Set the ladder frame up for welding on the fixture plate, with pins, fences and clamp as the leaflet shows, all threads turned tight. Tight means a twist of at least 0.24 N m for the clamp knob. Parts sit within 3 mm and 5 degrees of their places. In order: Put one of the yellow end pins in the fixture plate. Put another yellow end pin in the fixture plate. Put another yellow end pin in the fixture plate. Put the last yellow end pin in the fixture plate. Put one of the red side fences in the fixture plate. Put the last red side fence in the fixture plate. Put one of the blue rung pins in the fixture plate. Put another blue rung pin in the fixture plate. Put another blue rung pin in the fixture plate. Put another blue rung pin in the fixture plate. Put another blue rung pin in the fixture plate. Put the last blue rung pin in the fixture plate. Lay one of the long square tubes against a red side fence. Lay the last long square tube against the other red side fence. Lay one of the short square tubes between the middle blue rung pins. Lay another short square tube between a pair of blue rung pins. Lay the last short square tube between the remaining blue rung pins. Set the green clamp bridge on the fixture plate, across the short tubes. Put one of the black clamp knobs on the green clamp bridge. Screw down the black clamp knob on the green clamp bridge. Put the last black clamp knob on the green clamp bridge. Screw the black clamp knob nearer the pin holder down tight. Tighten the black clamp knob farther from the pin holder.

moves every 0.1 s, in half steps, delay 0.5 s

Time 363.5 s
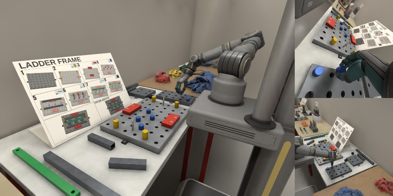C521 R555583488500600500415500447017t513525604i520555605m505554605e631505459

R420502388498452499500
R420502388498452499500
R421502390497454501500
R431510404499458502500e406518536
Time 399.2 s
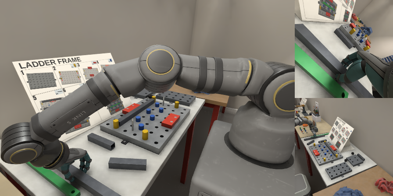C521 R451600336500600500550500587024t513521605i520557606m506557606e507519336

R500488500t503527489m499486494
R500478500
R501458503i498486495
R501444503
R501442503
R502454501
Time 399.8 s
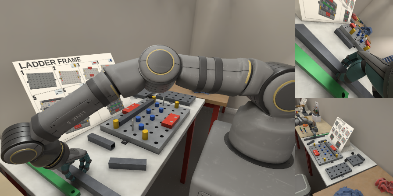C521 R451600336500600500550500587019t513523604i520555605m505555605e507519336

R501472503
R501486503
hold
hold
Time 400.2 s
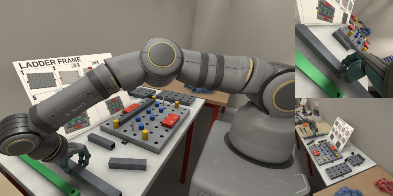C521 R451593336500600500550500587019t513523604i520555605m504555605e508516337

hold
R503484503
R504472508500496500500
R511456521500490500500
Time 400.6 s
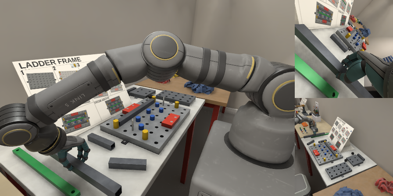C521 R451589336500600500550500587019t513523604i520555605m504555605e508513338

R520450539500482500500
R530452564500472500500
R540462583500462500500
R547472600500456500500
R552478608501452498500t502526489
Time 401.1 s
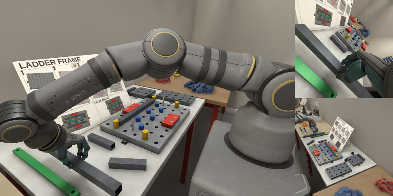C521 R451587337500600500549500587019t513523604i520555605m504555605e509511338

R555480612501452498500
R557480612501452498500
R560480609500454500500
R562480605500454500500
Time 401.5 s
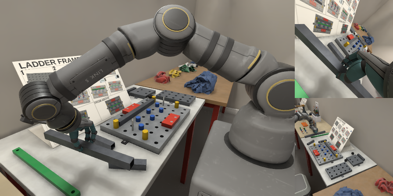C521 R456580348500600500533500595019t513523604i520555605m504555605e514499346

R567480601500454500500
R571480598500454500500
R576480596500454500500
R582480591500454500500
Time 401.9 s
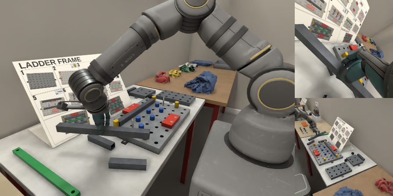C521 R465577367500600500504500600019t512523604i520555605m504555605e527486356

R586480587500454500500
R591482584500454500500
R594482581500452500500
R598482576500452500500
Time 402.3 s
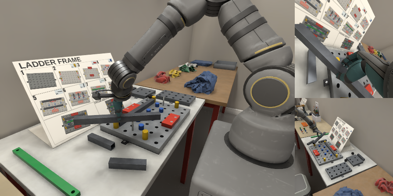C521 R476574384500600500476500597019t512523604i520555605m504555605e542476360

R595484571500452500500
R592488568500454500500
R581498559500456500500
R571510551500458500500
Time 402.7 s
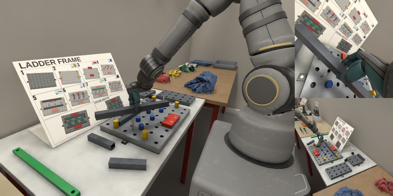C521 R491572399500600500450500587019t512523604i520555605m504555605e555468358

R557530542500462500500
R547546534500470500500
R530548524500478500500
R517540512
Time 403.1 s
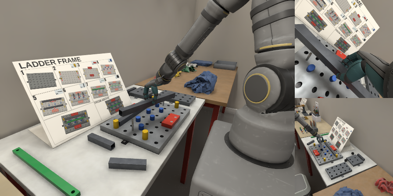C521 R507569412500600500428500569019t512523604i520555605m504555605e564466356

R505522504500494500500
hold
R498500499
hold
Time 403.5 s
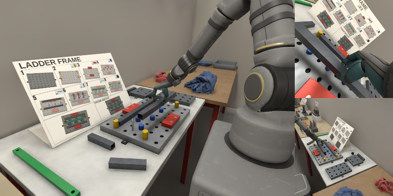C521 R517575419500600500414500552019t512523604i520555605m504555605e569469363

hold
R499508497e517508512
R499516497503502499500e527514520
R501520498e530518524
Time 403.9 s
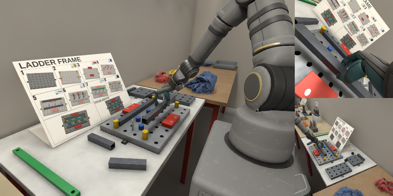C521 R519579420500600500412500548019t512523604i520555605m504555605e571472369

R501516498e521516518
R501516498e515516518
R499522497e510518521
R498532499e498520523
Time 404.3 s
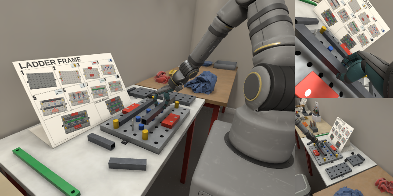C521 R518580420500600500412500548019t512523604i520555605m504555605e572472369

R498542499e478522524
R498542499e469518521
R500534500t502526490i498485495
R500520500
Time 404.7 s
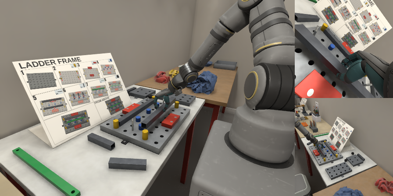C521 R518584420500600501413500549019t512523604i520555605m504555605e576475373

hold
hold
hold
R500502500t501520493i499489497m500489496
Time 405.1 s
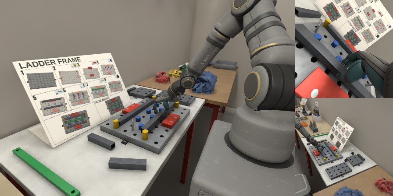C521 R518591420500600501413500549019t512523604i520555605m504555605e574479378

Rt500507498i499496499m500496499
Rt500499500i500501500m500501500
Rt500499500i500501500m500501500
Rt500499500i500502500m500502500
Rt500498500i500502500m500502500
Rt500496500i500504500m500504500
R500500500i500504500
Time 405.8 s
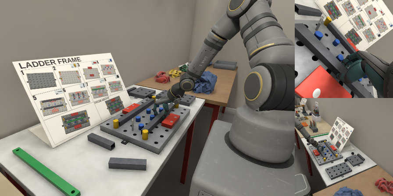C521 R518593420500600501413499549020t512523604i520555605m505555605e571480379

Ri500504500
Ri500504500
hold
R498500499497500497500t500497500
R497502497495500492500
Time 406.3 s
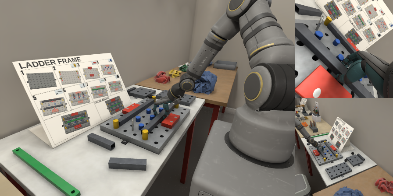C521 R518593420500600501413500549026t511520604i520558605m505559606e571480379

R496506492488500485500
R495498502490500481500i501501500e600558534
R495492507489500479500t501497500
R492488510487500472500t501495501e551556529
R492490504482500468500t500498500i501501500m500499500
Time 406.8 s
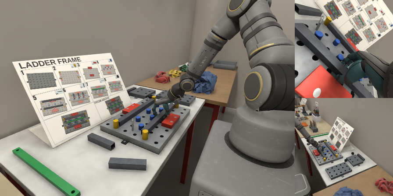C521 R518593420500600501413500549030t511519604i519562605m505561606e572480379

R493494502482500468500t500501500i501500500
R498494499484500475500
R506496494489498483500i501499500
R515496488i500499500
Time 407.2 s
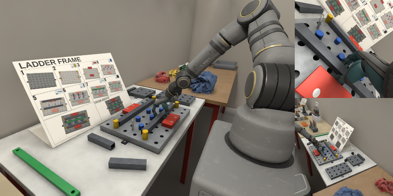C521 R518593420510599495414511549031t511518604i519561605m505561606e585487384

R523500485
R525500484
R522500487i500499500m499499499
R517500489
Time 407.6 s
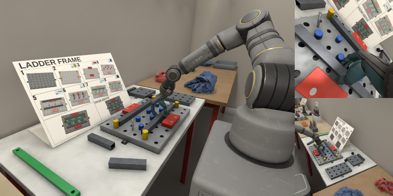C521 R518592420528595485418531547032t512517604i520562605m505560606e585494388

R511500493
hold
Ri499496500m500496499
Rm500495499
